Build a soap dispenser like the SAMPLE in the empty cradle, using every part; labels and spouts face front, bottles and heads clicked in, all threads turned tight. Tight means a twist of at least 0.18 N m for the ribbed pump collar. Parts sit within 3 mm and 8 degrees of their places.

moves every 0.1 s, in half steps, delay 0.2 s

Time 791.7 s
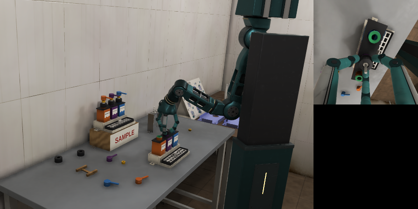C516 R520638624501600500580499440035t500473652i523513653m479512653e596603614

R502502502498544500500t500510497i486492494m513492493
R502500502498592500500t500510496i485492493m515492492
R500500500500614500500t500507498i488493495m513492494
R500500500502618500500t500507497i487493494m515492493
R500498500500618500500
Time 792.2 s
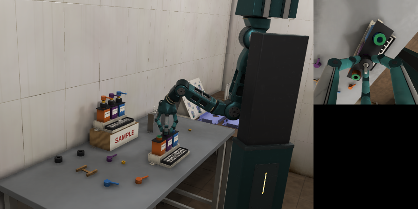C516 R520638624500600499578499438031t500477651i521512652m480512652e596603614

R500498500500610500500
R498498500500570500500
hold
hold
Rt500505498i489494495m512493494
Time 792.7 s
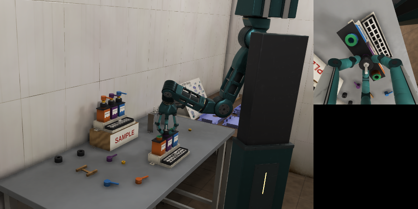C516 R520639624499600500494500400030t500477651i521512652m480512652e583600612

Rt500504499i491495497m510494496
R500498500500500500500
Rt500502499i495497498m505497498
R500500500500502500500t500500499i499500500m500500499
R500500500500476500500t500499500i500500499m499500500
R500500500500428500500t500499500i501501500m499501500
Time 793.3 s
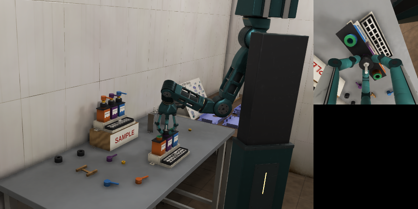C516 R520638624500600500493500400032t500476651i522513652m480512653e582600612

R500500498500394500500t500498500i501501499m498501500
R502500500500384500500
R502500502500382502500t500503501m505497500
R502500502500382502500t500502501i501500501m505497500
R500500502500408502500t500503501i501501501
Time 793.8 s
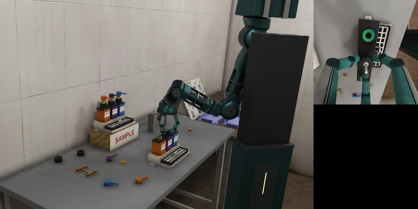C516 R520638624501600500565499424037t500474651i524514652m477513653e592602613

R500500502500454502500t500501500i499499500m503498498
R502502502500514500500t500504498i493496497m509495495
R504502502500572498500t500508496i488493495m514492493
R502500500500606500500t500509496i487493494m516491492
R502500500500618500500t500507497i490494496m514492494
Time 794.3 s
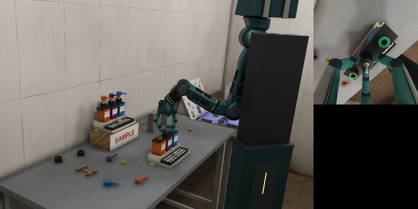C516 R520638624500600500589500455032t500477652i523513652m480512653e598603615

R502500500500618500500t500508497i489494495m515491493
R500500500500618500500
R500498498500592500500t500504499i494497498m508496497
R500498498500546498500t500499500i499500500m499500500
R500500498500488498500i501500500
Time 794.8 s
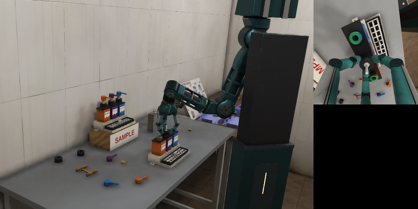C516 R520639625499600500504500400030t500478651i522513651m480511652e585601612

R500500498500430500500t500499500i501501500m498501500
R500500498500392500500t500498500i502501500m498501500
R502500500500382500500
R502500500500380500500t500499501i497498501m505497500
R500500502500380502500t500499501i497498501m505497500
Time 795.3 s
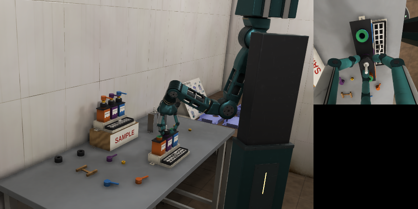C516 R520639624501600500546500411036t500475652i524514652m478513653e589601613

R498498502500408504500
R498498502500454504500i495497500m500500499
R500500502498514500500t500505498i494497497m508496496
R502502502498572500500t500509497i489494495m513493494
R500500500500606500500t500512496i486492493m518490492
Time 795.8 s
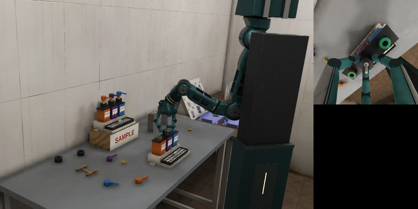C516 R520638624500600500594500466035t500474653i522513653m478512654e599603615

R498500500500616500500t500510496
R498500500500618500500m517490492
R498500500500618500500
R498498500500592498500t500505498i493496497m509495496
R498498500500548498500t500500501i499500500m500500501
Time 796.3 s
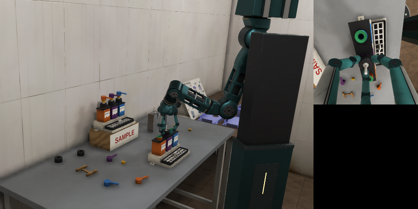C516 R520639624499600500524500403030t500477652i520512652m480512653e589602613

R498500500500488498500t500499500i501500500m499501500
R498500500500428500500t500499500i501501500m498501500
R500500500500394500500t500498499i501500499m498501499
R502500500500382500500t500497500i501501500m497502500
R502500500500382500500t500499500i499500500m506497499
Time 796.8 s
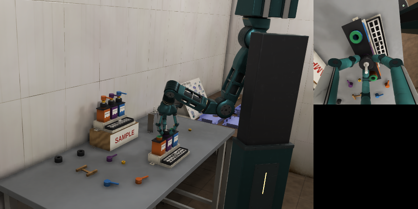C516 R520639624500600500526500404035t500475652i523513653m478513653e585601612

R500500502500382502500t500499500i500500501m505497499
R498500502500408502500i499500500m506497499
R500500502500454502500t500502500i496498499m504498498
R502500500498512500500t500506498i491495496m509495495
R504502502498572500500t500510496i486492493m515492492
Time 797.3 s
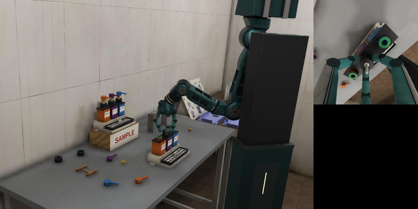C516 R520638624500600501594500465036t500473652i524514653m479512653e598603615

R502502500498606500500t500509496i486492493
R500500500500618500500i487493494
R500498500500618500500t500506498m515492493
R500498498500618500500
R498498500500592498500
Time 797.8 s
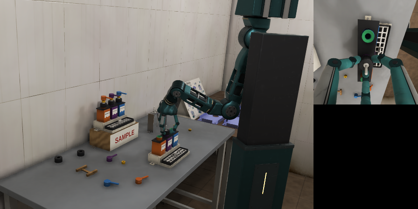C516 R520639624500600499544500410030t500477650i521512652m480512652e592602613

R498498500500546498500
hold
hold
R500498500500500500500t500503499i492496497m509495496
R500498500500494500500t500501500i497498499m503498499
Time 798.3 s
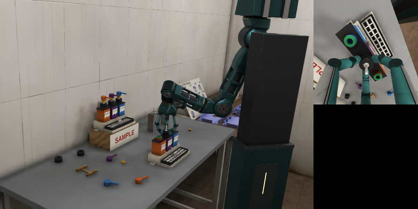C516 R520639624500600500493500400030t500477651i521512652m480512652e582600612

R500500500500452500500t500499500i501500500m499500500
R500500498500408500500t500499500
R502500498500386500500t500498500i501501500m498501500
R502500500500382500500t500499501i499499500m502499500
R502500502500380502500t500503499i494497498m507496497
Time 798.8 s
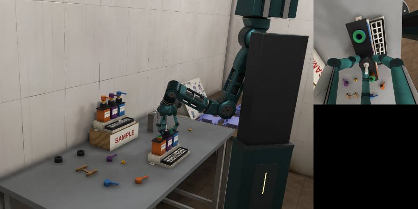C516 R520639624500600500536500407034t500475651i523513652m479512652e587601613

R500500502500390502500t500507498i489494496m512493495
R500500502500430502500t500510496i487492494m515492493
R500500502500482502500
R500500502498544500500
R500500502498592500500t500507497
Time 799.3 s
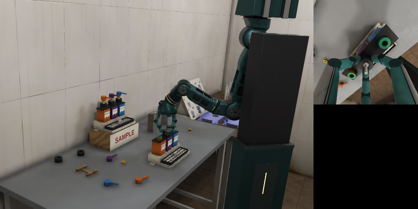C516 R520639624500600500594500467031t500477651i521512652m480512652e599603615

R500500502500616500500
R500500502500620500500
R500500500500618498500
R500500500500610498500t500506498i491495496m510494495
R500500502500570498500t500502500i497498499m503498499
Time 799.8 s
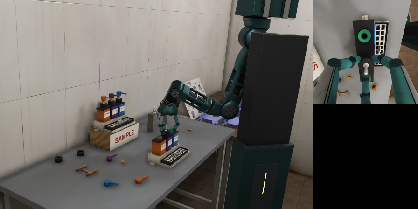C516 R520639624499600499534500406030t500477651i521512651m480512652e591602613

R500498502500520498500t500499500i501500500m499500500
R500500500500458500500m499501500
R500500500500408500500t500498500i501501500m498501500
R502500500500384500500
R502500500500380500500i499499500m502499500
